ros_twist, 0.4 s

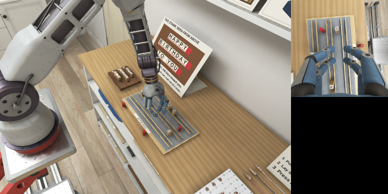R 688 -50 89, -1 -40 -92, -100 5 -1, 21, tips 18 -19 147, 18 18 147, -18 18 147, -18 -18 147. Base. Camera 294 -554 834, 38 59 -72, 85 -53 1

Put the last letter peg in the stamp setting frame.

twist: {linear: {x: 0.013, y: -0.214, z: -0.018}, angular: {x: -0.07, y: 0.02, z: -0.04}}
gripper: {position: 0.021}
thumb: {thumb_x: 0.000, thumb_y: 0.000, thumb_z: 0.000}
index: {index_x: 0.000, index_y: 0.000, index_z: 0.000}
middle: {middle_x: 0.000, middle_y: 0.000, middle_z: 0.000}
ring: {ring_x: 0.000, ring_y: 0.000, ring_z: 0.000}
cmd_vel: {linear: {x: 0.000, y: 0.000}, angular: {z: 0.000}}
